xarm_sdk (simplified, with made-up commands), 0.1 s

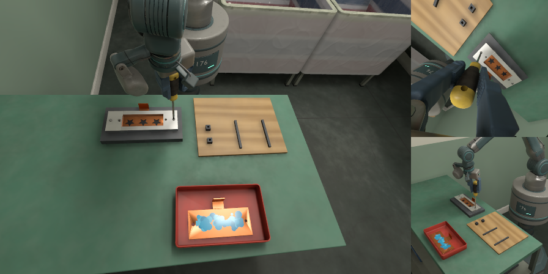R 447 -287 179, -21 10 -97, 7 -99 -11, 30. Base. Camera 818 -426 604, -41 33 -85, 47 88 11
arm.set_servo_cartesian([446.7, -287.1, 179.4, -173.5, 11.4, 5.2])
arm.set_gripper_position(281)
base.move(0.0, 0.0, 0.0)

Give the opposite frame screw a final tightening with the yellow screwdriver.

arm.set_servo_cartesian([447.7, -286.0, 179.0, -173.4, 11.0, 9.2])
arm.set_gripper_position(0)
base.move(0.0, 0.1, 0.0)
